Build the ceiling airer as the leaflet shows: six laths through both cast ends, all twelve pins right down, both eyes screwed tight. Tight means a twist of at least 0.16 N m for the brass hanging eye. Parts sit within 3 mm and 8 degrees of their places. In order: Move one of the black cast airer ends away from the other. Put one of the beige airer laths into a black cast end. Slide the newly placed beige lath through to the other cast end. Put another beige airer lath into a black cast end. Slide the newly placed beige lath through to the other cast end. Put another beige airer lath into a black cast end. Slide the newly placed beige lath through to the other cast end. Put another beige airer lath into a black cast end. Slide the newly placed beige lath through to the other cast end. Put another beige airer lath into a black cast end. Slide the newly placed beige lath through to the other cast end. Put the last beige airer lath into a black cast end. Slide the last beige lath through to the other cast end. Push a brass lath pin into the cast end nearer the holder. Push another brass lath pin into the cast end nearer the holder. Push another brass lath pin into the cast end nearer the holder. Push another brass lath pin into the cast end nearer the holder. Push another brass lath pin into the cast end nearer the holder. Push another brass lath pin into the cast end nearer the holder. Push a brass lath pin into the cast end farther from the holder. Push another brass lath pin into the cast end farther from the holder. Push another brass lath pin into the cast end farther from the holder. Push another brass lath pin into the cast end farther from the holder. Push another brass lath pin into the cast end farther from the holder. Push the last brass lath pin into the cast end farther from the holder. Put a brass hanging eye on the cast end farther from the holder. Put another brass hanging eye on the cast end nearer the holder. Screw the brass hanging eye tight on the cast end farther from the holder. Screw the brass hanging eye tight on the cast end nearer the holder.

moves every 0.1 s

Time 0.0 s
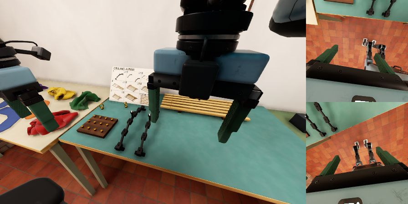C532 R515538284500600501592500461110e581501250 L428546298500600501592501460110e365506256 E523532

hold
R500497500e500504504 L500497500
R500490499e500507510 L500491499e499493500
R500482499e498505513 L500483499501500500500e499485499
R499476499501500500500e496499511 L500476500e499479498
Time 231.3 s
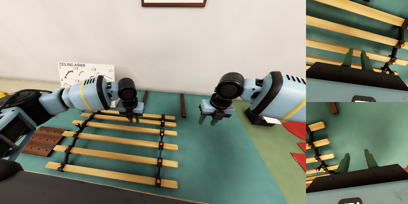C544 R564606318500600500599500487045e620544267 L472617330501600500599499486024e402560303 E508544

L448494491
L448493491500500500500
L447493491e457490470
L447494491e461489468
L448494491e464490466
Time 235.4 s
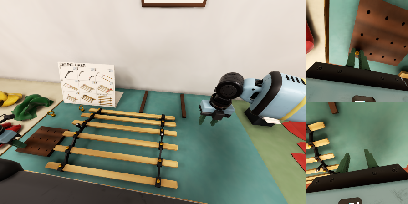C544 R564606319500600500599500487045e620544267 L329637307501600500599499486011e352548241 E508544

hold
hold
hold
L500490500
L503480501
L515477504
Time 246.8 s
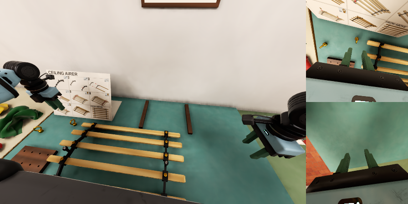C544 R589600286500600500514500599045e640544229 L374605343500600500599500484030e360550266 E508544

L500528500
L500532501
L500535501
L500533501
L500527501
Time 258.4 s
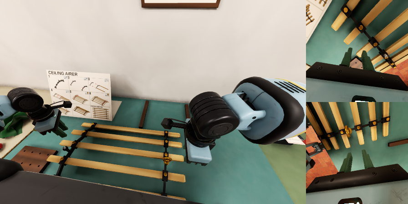C544 R526597282501600500514499599031e605537279 L389616315500600500541499409029e353548248 E508544

R455498496 L447507515501493500500
R465502497 L447507515500493500500
R477506498 L447507514500493501500
R489505499 L448507514501493501500
L447507514501494501500
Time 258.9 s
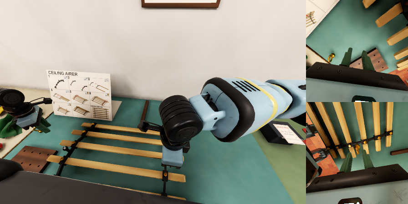C544 R513598281500600500514500599031e588538287 L360620323500600500553500415029e353548247 E508544

L448507515501494500500
L448508515500493500500
L449508515500493501500
L454508514501494501500
R500500500 L466510510501496501500e508505521
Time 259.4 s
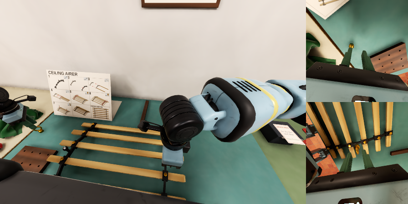C544 R513598281500600500514500599031e589538287 L334624330501600500562499422029e356552257 E508544

L478511506500497501500
L490506504
L497504501
hold
hold
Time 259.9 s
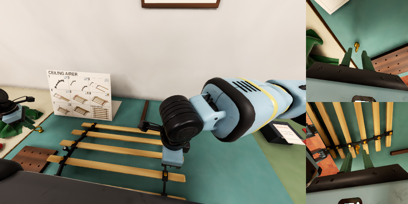C544 R513598281500600500514500599031e589538287 L330627331500600500563500423029e358554262 E508544

R501507500500499500500 L500507501500501500500
R501515500500498500500e500506501 L500514501500502500500
R501519500e499508501 L501517501
R500518500 L500517500
R500516500 L500515500
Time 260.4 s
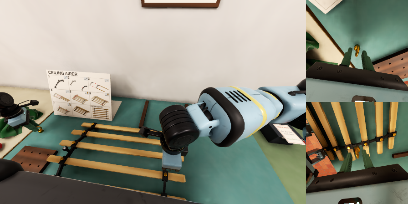C544 R513606281500600500512500599031e588541287 L330634331500600500562500421029e360556264 E508544

R500514500 L500514500
R500508500 L500508500
R500503500
hold
hold
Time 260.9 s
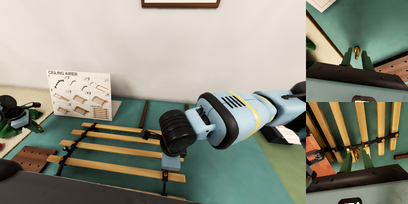C544 R513609281500600500512500599031e588544288 L330637331500600500562500421029e360557265 E508544

R500500500500500500470 L500500501500500500470
hold
hold
hold
hold
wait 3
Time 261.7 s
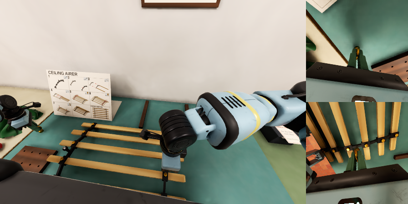C544 R513609281500600501512499599007e588544287 L330637332500600500562500421006e360558265 E508544

L501488499500501500500
L504476497500503500500
L517475491500507500500
L532480485500511500500
L541482480500513500500
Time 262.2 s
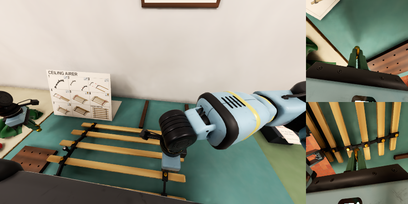C544 R513609281500600501512499599007e588544287 L337628328499600500554500416006e356552255 E508544

L546482478500514499500
L548482477500515499500
L548482477499515499500
L548482476499514499500
L548482477499514499500
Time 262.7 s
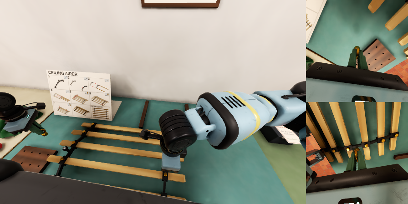C544 R513609281500600500512500599007e588544287 L362618316500600501530501405006e352546240 E508544

L548482477499515500500
L547483477500514500500e498499487
L547483477500514499500
L548482477499515499500
L546483478499514499500
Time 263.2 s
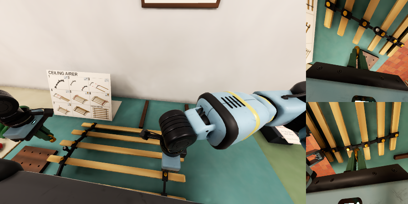C544 R513609281500600501512499599007e588544288 L387608303499600501503501400006e351544235 E508544

L543484480499513499500
L534490484499511500500
L524498488499508500500
L513501494
L505501498
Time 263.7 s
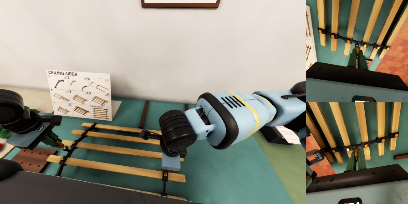C544 R513609281500600501512499599007e588544288 L403604295500600500487500401006e352544237 E508544

hold
hold
L500503501
L501506501
L501508501
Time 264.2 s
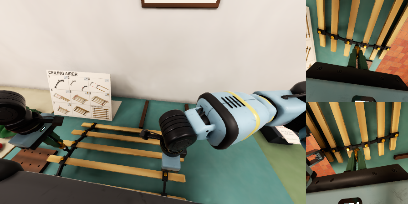C544 R513609281500600501512500599007e588544287 L403606296500600500487500401006e352544238 E508544

L500508500
L500508500
L500508500
hold
hold
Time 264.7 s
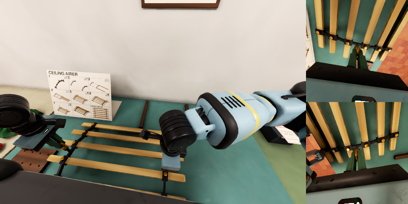C544 R513609281500600501512499599007e588544288 L403608296500600500487500401006e352545238 E508544

R500500500499520500500 L500504500500523500500
R499500500499541500500 L500504500501546500500
R499500500500549500500 L500504500501554500500
R499500500500550500500e500499500 L500503499501555500500
R499500500500550500500 L500503499501555500500e500503500
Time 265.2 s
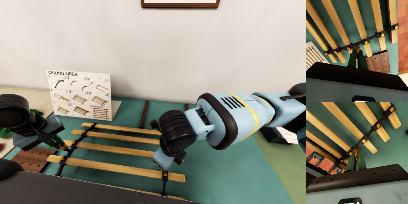C544 R513609281500600500571500570007e588545288 L403609296500600500424500435006e351544238 E508544

R499500500500550500500 L500503499501556500500
R500500501500549500500 L500502499501556500500
R500500501500550500500 L500502499501556500500
R499500501500550500500e500500500 L500502499501555499500
R499500501500550500500 L500501499501552499500
